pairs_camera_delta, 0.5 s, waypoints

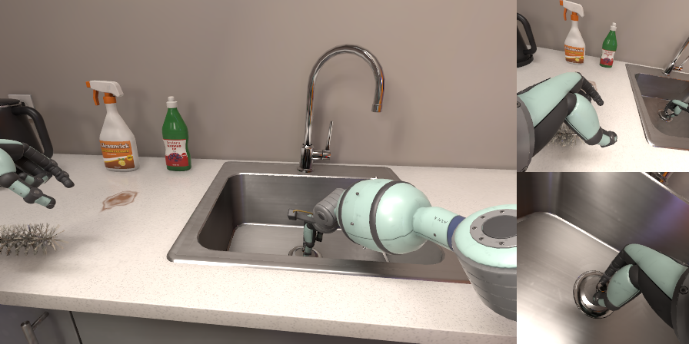R 128 209 758, -13 92 38, 11 -37 92, 8, tips 16 30 124, 15 62 125, 7 45 63, -10 43 55. L -319 29 447, 66 64 40, 21 36 -91, 36, tips 15 -11 124, 15 -82 125, 6 -43 74, -10 -40 66. Camera 1243, 0 -93 -38

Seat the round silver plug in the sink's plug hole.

R: position x=+0 y=-74 z=-33 rotation rx=-0.1 ry=+0.0 rz=+0.0 grip=+14 thumb thumb_x=+0 thumb_y=-12 thumb_z=+0 index index_x=+0 index_y=+12 index_z=+0 middle middle_x=+0 middle_y=-1 middle_z=+5 ring ring_x=+0 ring_y=-1 ring_z=+5 | L: position x=+0 y=+0 z=+1 thumb thumb_x=+0 thumb_y=+0 thumb_z=+0 index index_x=+0 index_y=+0 index_z=+0 middle middle_x=+0 middle_y=+0 middle_z=-1 ring ring_x=+0 ring_y=+0 ring_z=-1
